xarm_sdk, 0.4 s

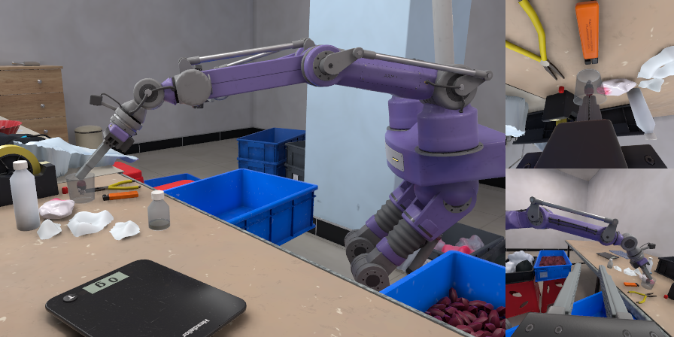R 595 75 200, -35 94 0, 94 35 1, 34. L 814 436 64, 62 28 -73, -41 91 0, 0. Camera 355 1376 333, 7 -96 -25, -100 -7 0
right.set_servo_cartesian([594.5, 75.4, 200.2, 93.5, -89.3, -163.0])
right.set_gripper_position(357)
left.set_servo_cartesian([814.4, 435.7, 64.2, 179.8, 42.9, -155.6])
left.set_gripper_position(4)

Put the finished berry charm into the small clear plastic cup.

right.set_servo_cartesian([594.3, 75.1, 200.4, 91.1, -89.3, -160.6])
left.set_servo_cartesian([814.5, 436.2, 53.8, 179.8, 42.8, -155.6])
left.set_gripper_position(0)
